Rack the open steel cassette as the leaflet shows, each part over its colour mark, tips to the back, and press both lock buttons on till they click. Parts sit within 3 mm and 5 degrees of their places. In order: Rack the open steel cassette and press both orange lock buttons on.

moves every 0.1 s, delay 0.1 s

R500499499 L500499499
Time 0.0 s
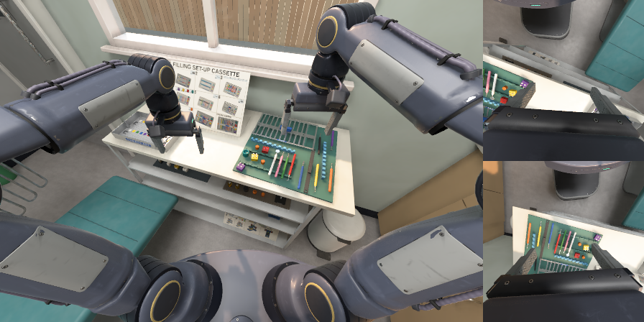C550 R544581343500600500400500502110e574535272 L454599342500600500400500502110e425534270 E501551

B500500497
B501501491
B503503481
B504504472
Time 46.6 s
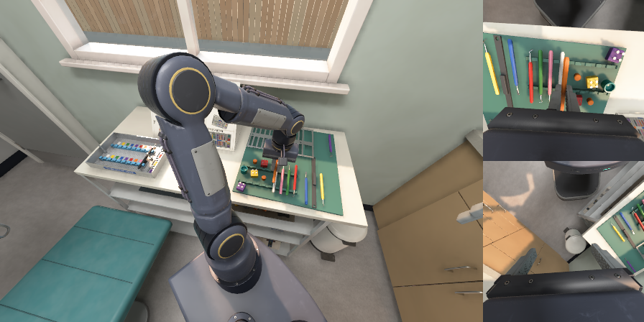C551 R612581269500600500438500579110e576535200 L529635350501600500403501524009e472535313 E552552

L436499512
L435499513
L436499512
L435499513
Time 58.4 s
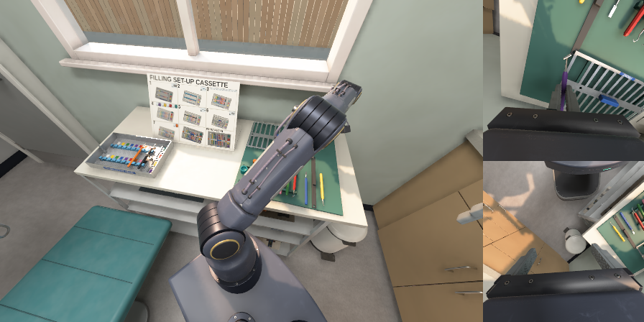C551 R611581269500600500438500579110e576535200 L581635391499599514401501487009e537559324 E552552

L433500490499472501500
L434500490500472501500
L433500491500471501500
L432499491500470500500e480484489
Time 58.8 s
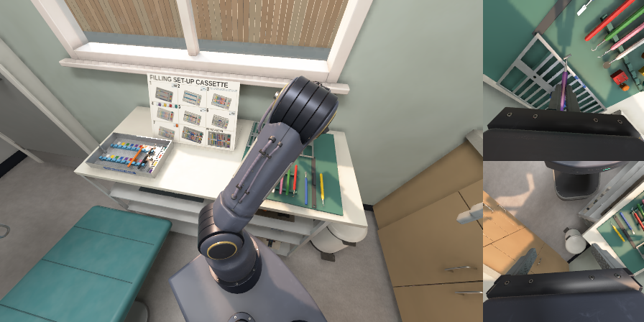C551 R611581269500600500438500579110e576535200 L552635387493599512416500446009e526546317 E552552

L433499492500471500500
L433500493500471501500
L433500494499471501500
L434499495500471500500
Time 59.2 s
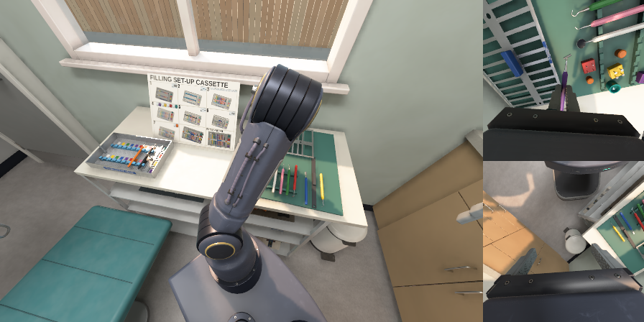C551 R611581269500600500438500579110e576535200 L523636385488599508447500415009e516540313 E552552

L435500496500471500500
L433500496500470501500
L434500497500470501500
L434499498500471501500
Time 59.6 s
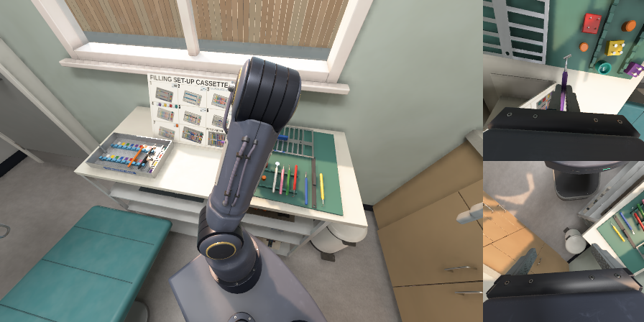C551 R612581269500600500438500579110e576535200 L494636383486599502490500400009e508538315 E552552

L434499499500471501500
L435500500500470500500
L434500501500470500500
L434499501500470500500
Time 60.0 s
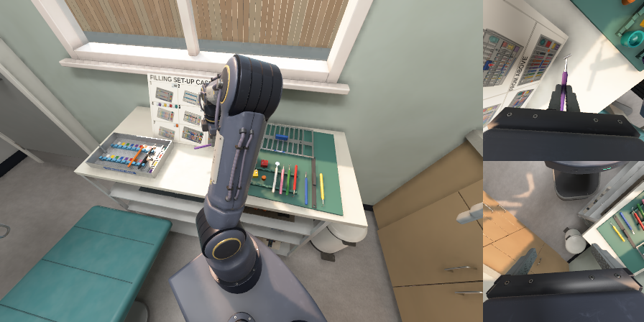C551 R612581269500600500438500579110e576535200 L465636383487599495535500406009e502540323 E552552

L434499501500470501500
L435500501500470501500
L434500502500470500500
L437500502501471500500
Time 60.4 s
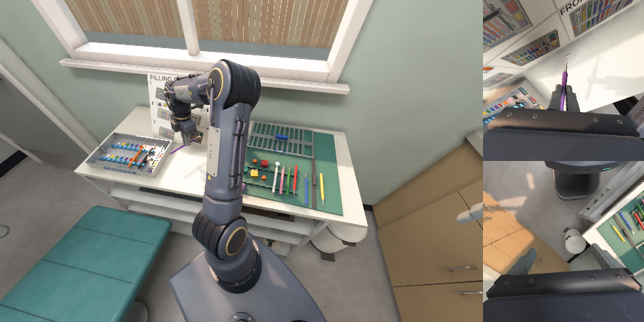C551 R612581269500600500438500579110e576535200 L437636384491599489573499432009e495547337 E552552

L440500501501472501500
L448499500500476501500
L458499500500481500500
L471499500501487500500
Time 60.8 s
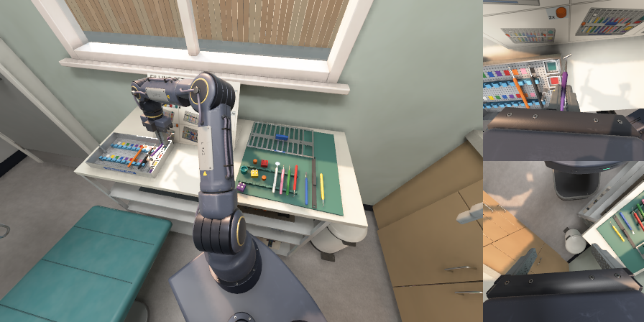C551 R612581269500600500438500579110e576535200 L413636385495599486594499465009e481560351 E552552

L482499499501492501500
L491499499500496501500
L496499499
hold
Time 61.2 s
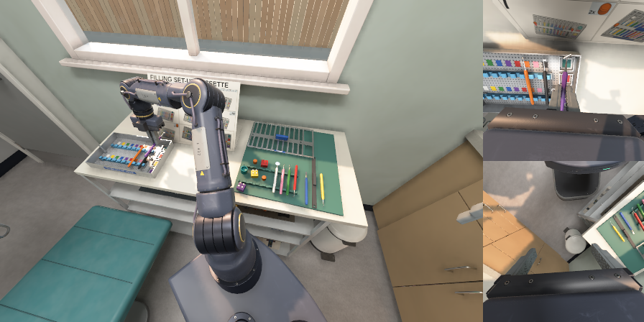C551 R612581269500600500438500579110e576535200 L406637386497599486597500476009e474565355 E552552

hold
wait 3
L501499499
hold
hold
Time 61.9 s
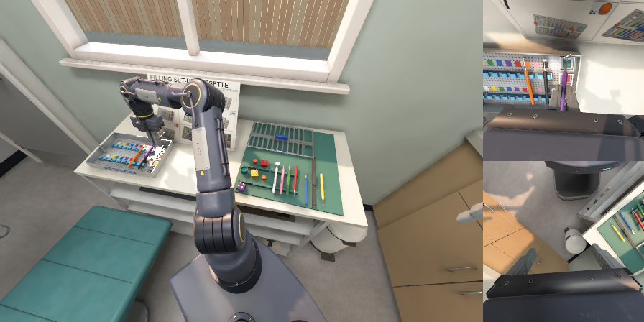C551 R612581269500600500438500579110e576535200 L406637386496599486597500475009e474565355 E552552

hold
B497504501
B489514504
B479526508
B471535511
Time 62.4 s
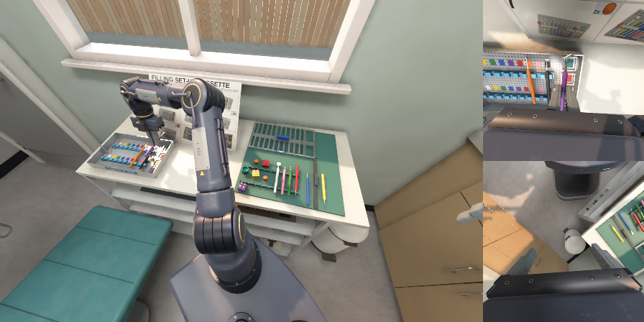C551 R611581269499600500438500579110e575535200 L405636386496599486597500475009e473566355 E552552

B468539513
B470537512
B476530509
B485519506
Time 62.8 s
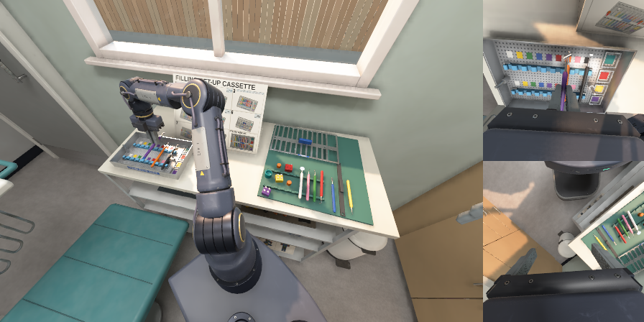C551 R612581269500600500438500579110e577535200 L406637386497599486597500475009e475565355 E552552

L502497498
hold
hold
hold
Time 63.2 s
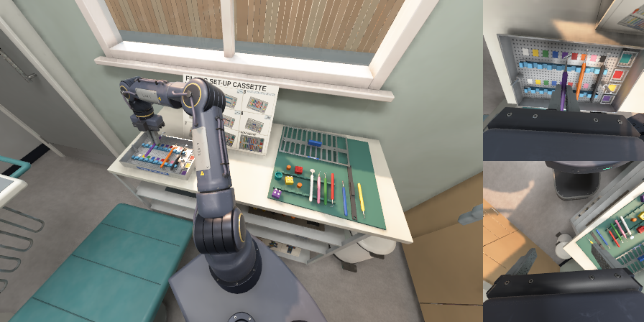C551 R612581269500600500438500579110e576535200 L406636386496599486597500475009e474565354 E552552

hold
hold
hold
L499506498
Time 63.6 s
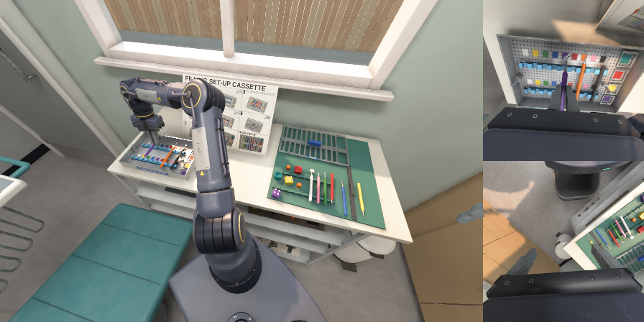C551 R612581269500600500438500579110e577535200 L406637386496599486597500475009e474565355 E552552

L498514498501500500500
L498522498
L499526498
L500523499
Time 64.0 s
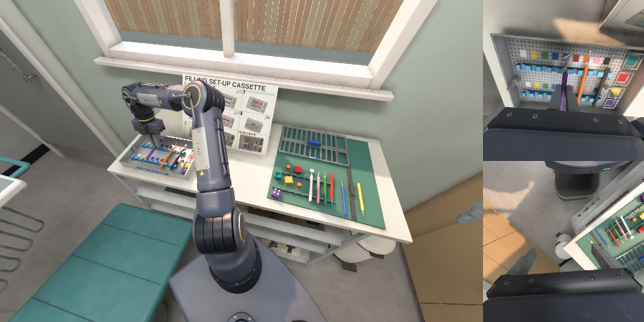C551 R612581269500600500438500579110e577535200 L405642386497599486597500475009e474567356 E552552

L500516499
L500510498
L500506499501500500505
L500503499
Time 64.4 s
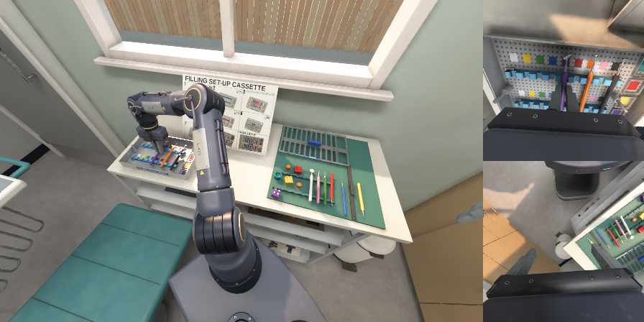C551 R612581269500600500438500579110e576535200 L405651385496599486597500475009e473570358 E552552

L500500499500500500500
hold
hold
hold
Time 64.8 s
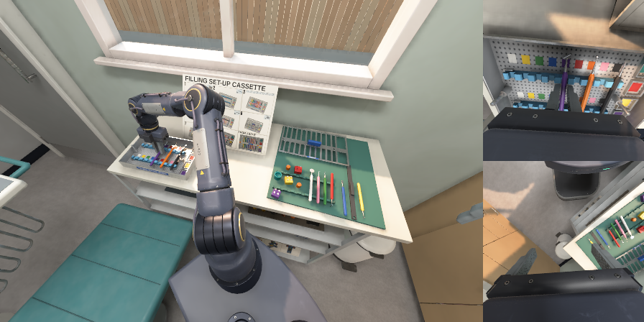C551 R612581269500600500438500579110e576535200 L405651385497599487597500475014e473571358 E552552

hold
hold
L499499498
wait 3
L500490499
L501479499500501500500
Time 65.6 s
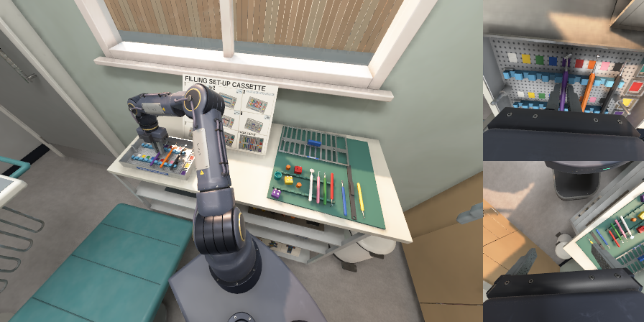C551 R612581269500600500438500579110e576535200 L405651385497599487597500475014e473571358 E552552

L507465497500504500500
L516458494501508500500
L534467489501518500500
L550483485501527499503e535459464
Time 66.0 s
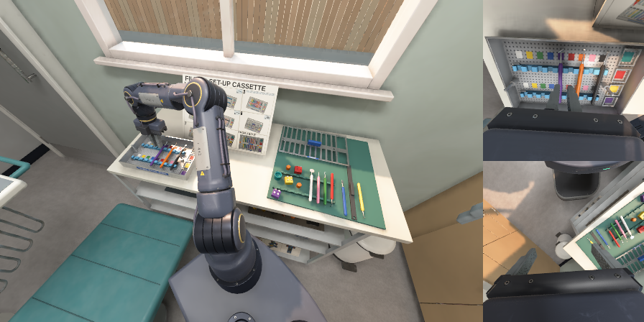C551 R612581269500600500438500579110e577535200 L409638384495599488595501469014e477562352 E552552

L558494483501531499500e531459456
L557499482500531499500e512458445
L553500483500529499500e489461439
L547499485500526499500e468469440
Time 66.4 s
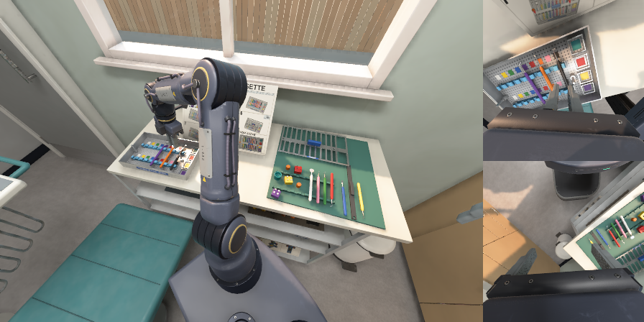C551 R612581269500600500438500579110e576535200 L431634378492599492573501432017e487543333 E552552

L544500486500524498500e444482443
L543501487500524498500e429496452
L541500488500523499500
L543498488500524500500
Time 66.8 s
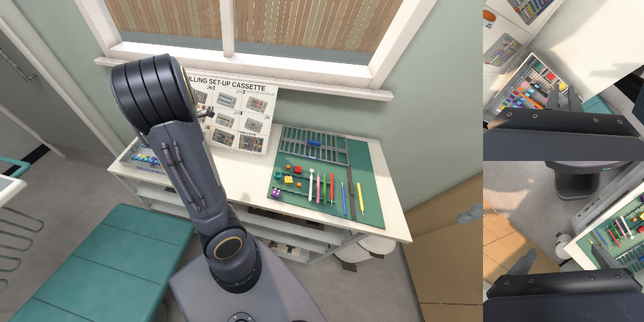C551 R612581269500600500438500579110e576535201 L452634372492600496542500409017e465535308 E552552

L552499485500528499500
L559499482500531498500
L560500481500533498500
L561500481500533498500
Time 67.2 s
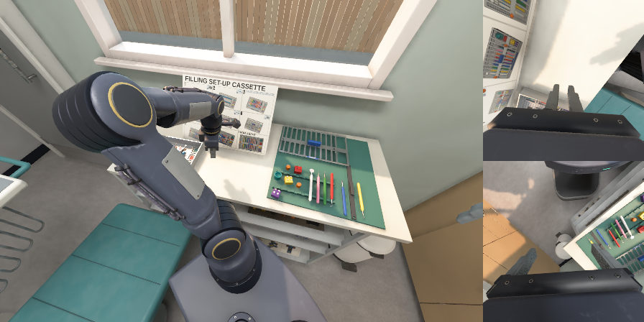C551 R612581269500600500438500579110e576535200 L474634366492600500502500400017e453538303 E552552

L560500482499532498500
L560500482499532498500
L561500482499533498500
L560500482498532498500
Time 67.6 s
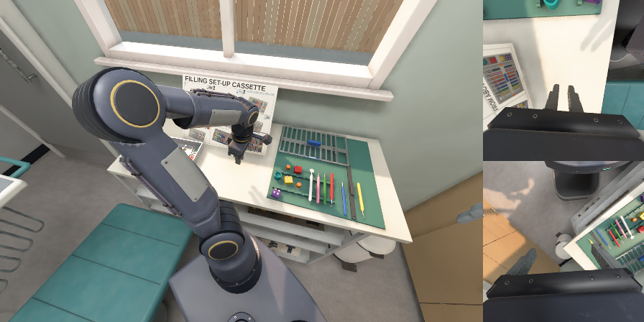C551 R612581269500600500438500579110e576535200 L501634358494600503453500412017e458537307 E552552

L560500482498532498500
L562500482499533498500
L561499482499533498500
L561499482498533499500
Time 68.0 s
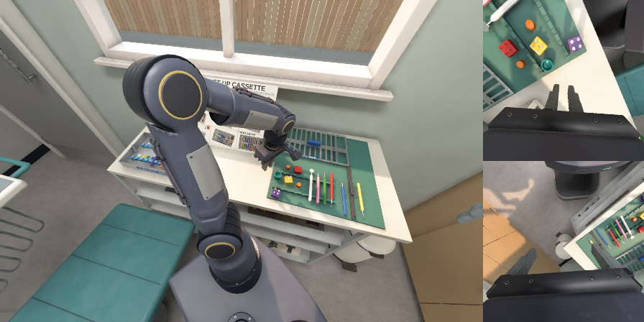C551 R612581269500600500438500579110e576535200 L527635350498600504417500445017e474534311 E552552

L561500482498532499500
L560502482498532499500
L559505482498532499500
L552509484498529499500
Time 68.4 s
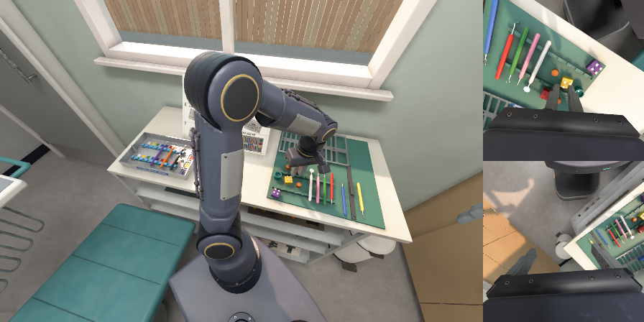C551 R612581269500600500438500579110e576535200 L554635342499600502400499491017e495534312 E552552

L542513488499523499500
L530515491499516499500e531510501
L515513496500508499500
L506510499500504499500
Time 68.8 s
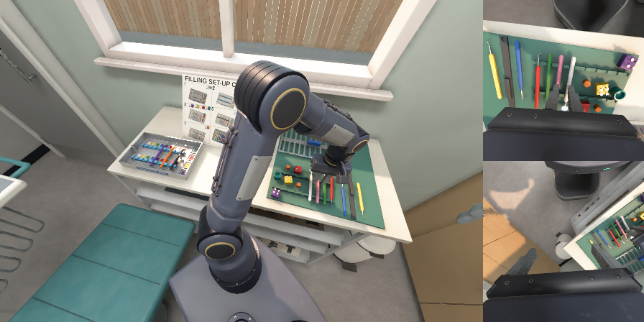C551 R611581269500600500438500579110e576535200 L572640336499600500404500527017e511538313 E552552

L501504500
hold
hold
hold
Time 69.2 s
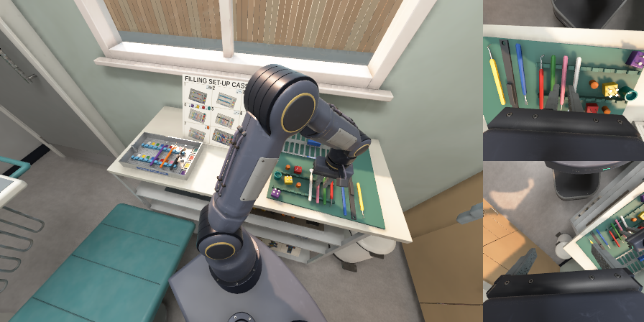C551 R611581269500600500438500579110e576535200 L574643336500600500405500530017e514539313 E552552

hold
L499500501
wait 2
L499499500
hold
L499500500
L500507499
L500516499
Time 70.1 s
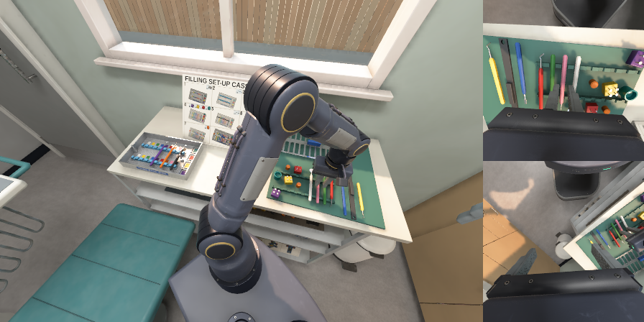C551 R611581269500600500438500579110e576535200 L574643336500600500405500530017e514539313 E552552

L500519499500499500500
L499515500500499500490
L499509500
hold
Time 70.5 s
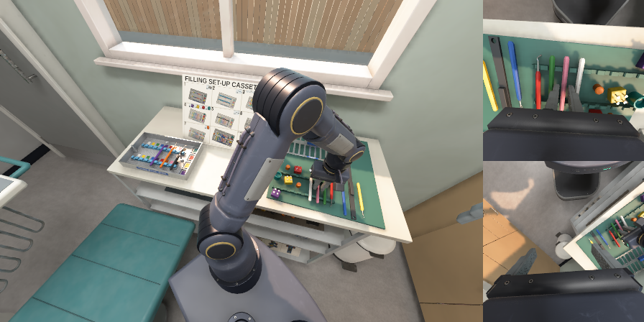C551 R611581269500600500438500579110e576535200 L574650336500600500404500529017e518541314 E552552

L499500499
hold
hold
hold
L500499500500500500497
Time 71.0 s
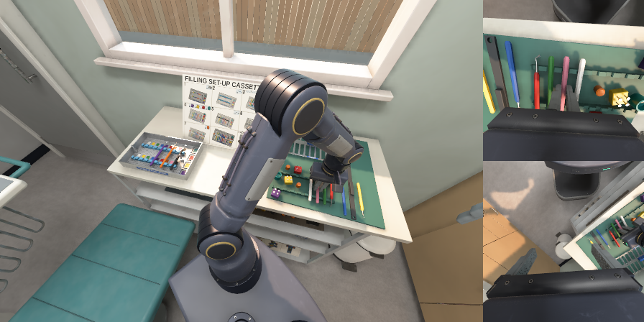C551 R611581269500600500438500579110e576535200 L574651336500600500404500529009e518542315 E552552

hold
hold
L499490499
L497480500
L487468503
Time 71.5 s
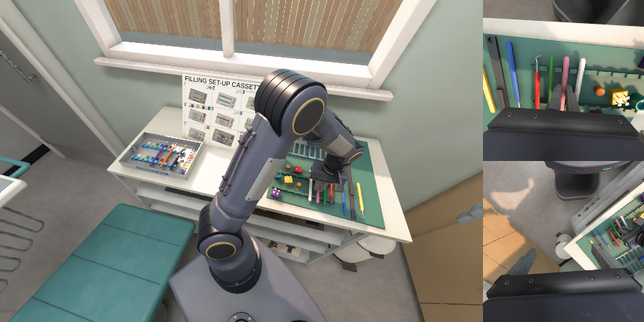C551 R611581269500600500438500579110e576535200 L574650336500600499404500529009e518541314 E552552

L474463506
L457472511
L444487514
L437496516500499501500
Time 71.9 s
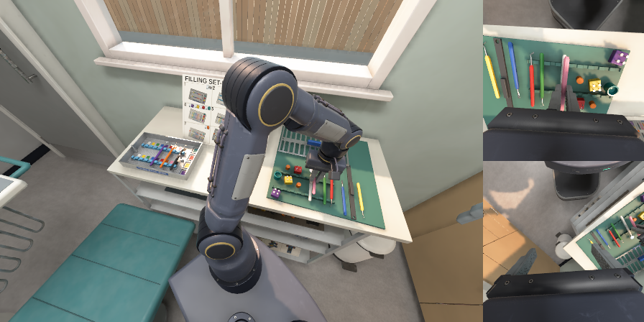C551 R611581269500600500438500579110e576535200 L564636339501600500404501529009e503536313 E552552

L438499515
L437499516
L438499516
L437499516500499500500
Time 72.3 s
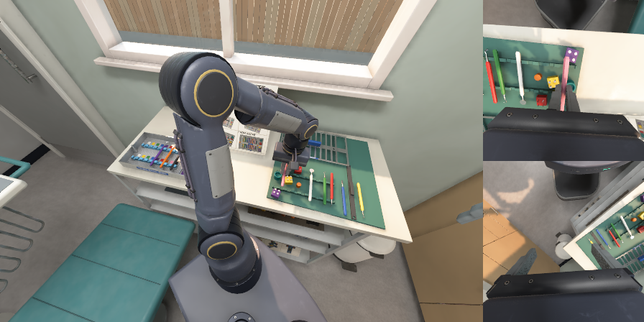C551 R612581269500600500438500579110e576535200 L537635346500600500404500528009e481534313 E552552

L439499515
L438499515
L438499516
L438499516501499501500
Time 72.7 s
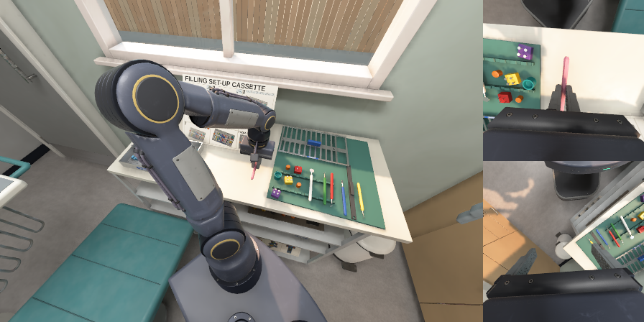C551 R612581269500600500438500579110e576535200 L510635353501600499404501527009e461536307 E552552

L438499516
L437499516e482505487
L438499516e488504491
L437499516500499501500e495502495
